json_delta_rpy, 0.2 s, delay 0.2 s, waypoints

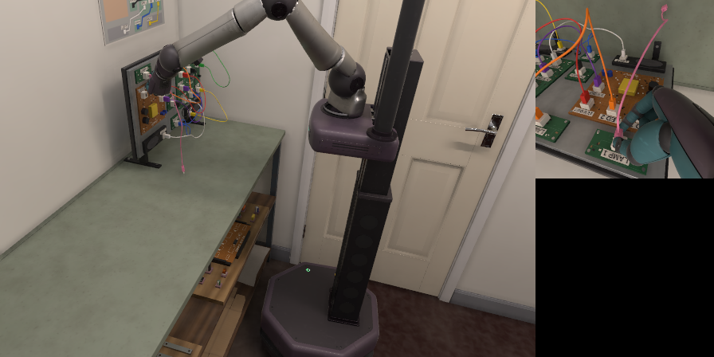R 709 0 1206, 73 -69 -3, -5 0 -100, 1, tips 15 35 124, 16 58 125, 6 45 62, -10 43 56, -22 41 51. Base. Camera 120 1258 1667, 11 -84 -53, -98 -17 7

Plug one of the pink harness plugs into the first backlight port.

{"arm": {"position": {"x": 9.6, "y": -2.7, "z": 0.6}, "rotation": {"roll": -0.9, "pitch": 1.2, "yaw": 0.2}, "grip": 0.00, "thumb": {"thumb_x": 1.5, "thumb_y": 22.7, "thumb_z": -8.5}, "index": {"index_x": 4.3, "index_y": -21.7, "index_z": -9.6}, "middle": {"middle_x": -0.1, "middle_y": 0.0, "middle_z": 0.4}, "ring": {"ring_x": -0.2, "ring_y": -0.2, "ring_z": 0.1}, "little": {"little_x": 0.5, "little_y": 0.0, "little_z": 0.5}}, "base": {"forward": 0.2, "left": -0.3, "turn_left": 0.0}}
